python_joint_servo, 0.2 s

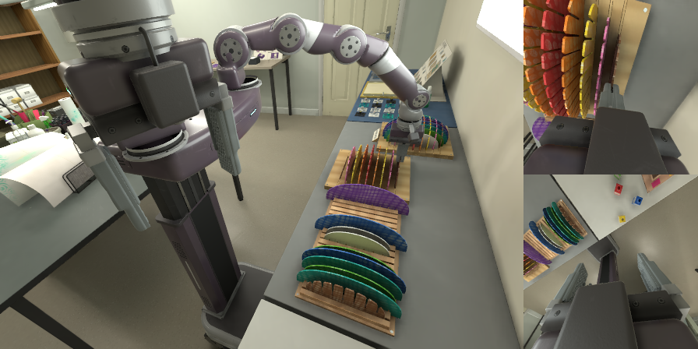R joints 36 -5 13 118 0 54 -10, 290 -352 477, 0 0 -100, -43 -90 0, 94. L joints 19 84 9 42 -2 44 70, 562 366 97, 0 3 -100, 100 -6 0, 2. Torso joints 948. Base. Camera 451 -490 613, -39 72 -58, 91 39 -13
right.servo_j([0.622, -0.086, 0.222, 2.065, 0.002, 0.944, -0.182])
right.gripper.move(0.094)
left.servo_j([0.328, 1.474, 0.164, 0.730, -0.042, 0.759, 1.213])
left.gripper.move(0.002)
torso.move(0.948)
base.move(0.000, 0.000, 0.000)

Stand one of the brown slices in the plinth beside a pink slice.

right.servo_j([0.621, -0.085, 0.222, 2.065, 0.001, 0.944, -0.181])
left.servo_j([0.328, 1.492, 0.159, 0.717, -0.040, 0.761, 1.212])
left.gripper.move(0.000)
